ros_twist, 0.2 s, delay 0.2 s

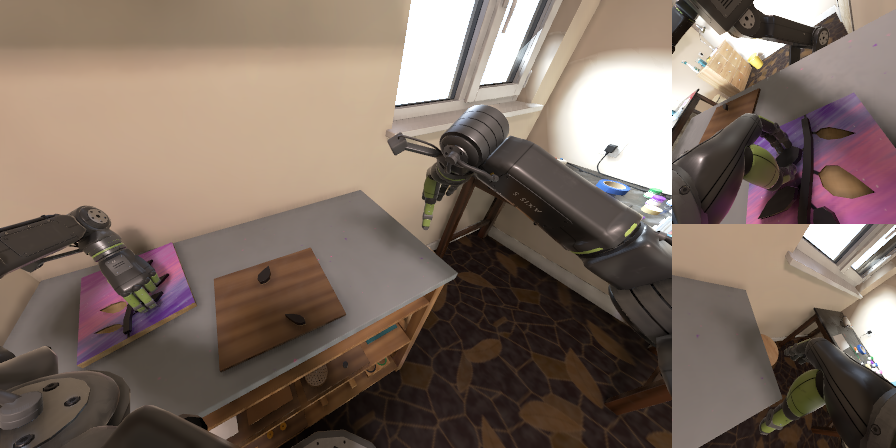R 568 -30 246, 0 0 -100, 100 0 0, 96, tips 15 -12 123, 21 106 124, 4 106 125, -13 107 122, -28 104 102. L 238 592 33, 0 0 -100, 30 95 0, 23, tips 15 -28 124, 24 -66 125, 6 -65 125, -10 -43 56, -22 -41 51. Base. Camera 102 31 548, 73 25 -64, 33 -94 0

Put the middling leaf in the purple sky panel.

right_twist: {linear: {x: 0.000, y: 0.000, z: 0.000}, angular: {x: 0.00, y: 0.00, z: 0.00}}
right_gripper: {position: 0.096}
right_thumb: {thumb_x: 0.000, thumb_y: 0.000, thumb_z: 0.000}
right_index: {index_x: 0.000, index_y: 0.000, index_z: 0.000}
right_middle: {middle_x: 0.000, middle_y: 0.000, middle_z: 0.000}
right_ring: {ring_x: 0.000, ring_y: 0.000, ring_z: 0.000}
right_little: {little_x: 0.000, little_y: 0.000, little_z: 0.000}
left_twist: {linear: {x: 0.000, y: 0.000, z: 0.000}, angular: {x: 0.00, y: 0.00, z: 0.00}}
left_gripper: {position: 0.022}
left_thumb: {thumb_x: 0.000, thumb_y: 0.045, thumb_z: 0.010}
left_index: {index_x: 0.002, index_y: -0.023, index_z: 0.005}
left_middle: {middle_x: 0.000, middle_y: -0.023, middle_z: 0.007}
left_ring: {ring_x: 0.000, ring_y: 0.000, ring_z: 0.000}
left_little: {little_x: 0.000, little_y: 0.000, little_z: 0.000}
cmd_vel: {linear: {x: 0.000, y: 0.000}, angular: {z: 0.00}}
